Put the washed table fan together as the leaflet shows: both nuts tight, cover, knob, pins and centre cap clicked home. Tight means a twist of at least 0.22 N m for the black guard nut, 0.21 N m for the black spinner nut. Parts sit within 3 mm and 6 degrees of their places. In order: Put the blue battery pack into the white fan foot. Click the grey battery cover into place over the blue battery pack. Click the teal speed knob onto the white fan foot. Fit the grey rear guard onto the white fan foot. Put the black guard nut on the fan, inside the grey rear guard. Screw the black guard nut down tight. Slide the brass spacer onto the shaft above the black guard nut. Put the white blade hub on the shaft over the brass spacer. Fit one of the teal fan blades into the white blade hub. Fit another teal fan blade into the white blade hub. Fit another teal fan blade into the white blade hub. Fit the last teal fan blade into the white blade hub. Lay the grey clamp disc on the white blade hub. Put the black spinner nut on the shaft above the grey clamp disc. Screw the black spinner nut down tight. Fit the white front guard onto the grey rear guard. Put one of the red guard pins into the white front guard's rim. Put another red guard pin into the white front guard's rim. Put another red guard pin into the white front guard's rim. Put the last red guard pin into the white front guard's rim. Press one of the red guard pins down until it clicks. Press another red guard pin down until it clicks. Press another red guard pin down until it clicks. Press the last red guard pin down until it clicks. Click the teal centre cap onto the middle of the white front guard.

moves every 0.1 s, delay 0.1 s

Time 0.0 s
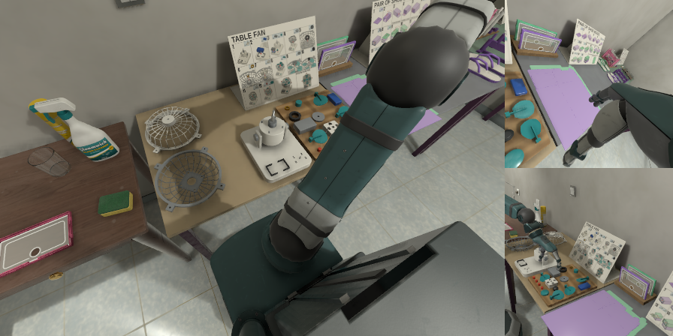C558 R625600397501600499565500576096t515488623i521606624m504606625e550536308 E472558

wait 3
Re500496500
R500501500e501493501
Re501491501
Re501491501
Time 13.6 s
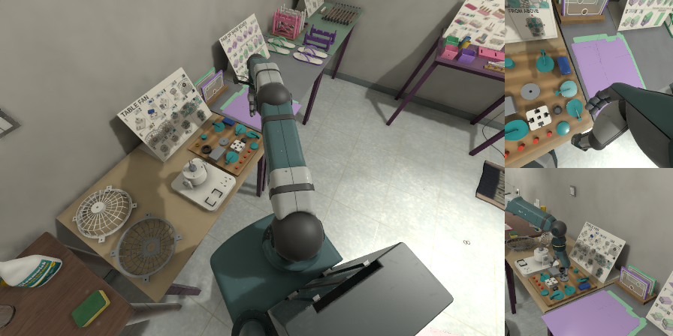C558 R498674439497582443503557582054t515512624i521581625m504581625e514592360 E472558

R470499493500495500500 B500500475
R469500493500495500500 B500500475
R468500492500495500500 B500500474
R469500491500495500500 B500500474
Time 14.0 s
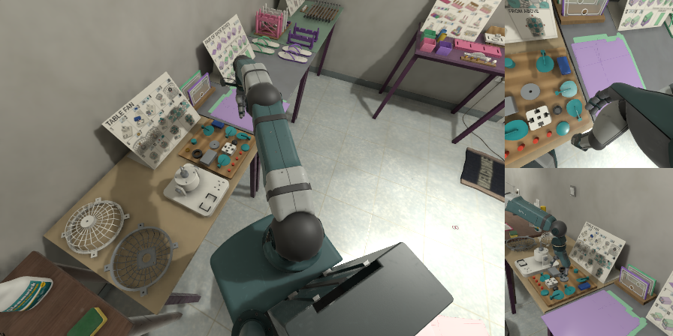C558 R485674436502582443496557582054t515512624i521581625m504581625e507591359 E472558

R469500491500495500500 B500500474
R468500490500495500500 B499500474
R469500489500495500500 B499500474
R469500489500495500500 B500500474
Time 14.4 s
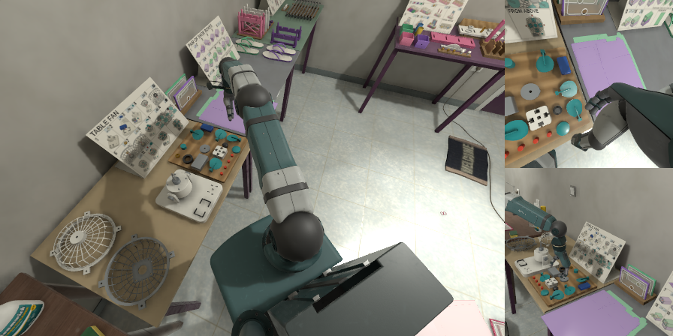C558 R472674432506582443490558581054t515512624i521581625m504581625e500590357 E472558

R469500489500495500500 B500500474
R469500488500495500500 B500500474
R470499486500495500500 B500500474
R470499486500494500500 B500500474
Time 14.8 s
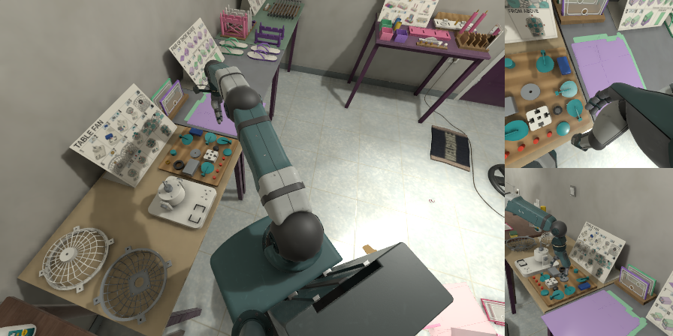C558 R459674427511582443484557580054t515512624i521581625m504581625e494590355 E472558

R470500486500494500500 B500500474
R471500485500495500500 B500500474
R471500485500495500500 B500500474
R471500484500495500500 B500500474
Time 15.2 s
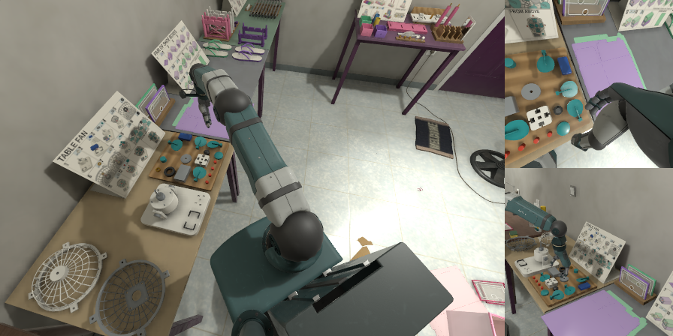C558 R447674421515582444477558579054t515512624i521581625m504581625e487590352 E472558

R471500484500495500500 B500500474
R472500483500495500500 B499500474
R473500482500495500500 B499500474
R473500482500495500500 B500500474
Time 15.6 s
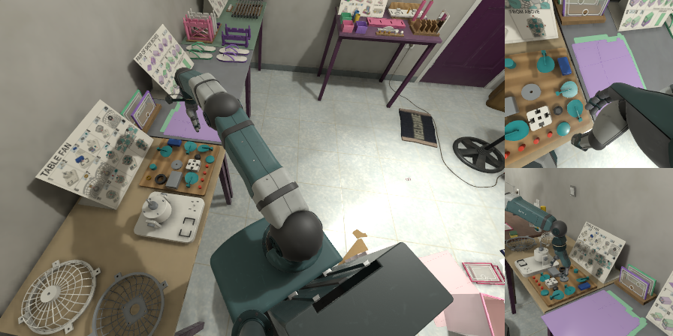C558 R435674414519582446471558577054t515512624i521581625m504581625e481590348 E472558

R473500482500495500500 B500500475
R473501481500495500500 B500500475
R474499480500495500500 B500500475
R475499480500495500500 B500500476
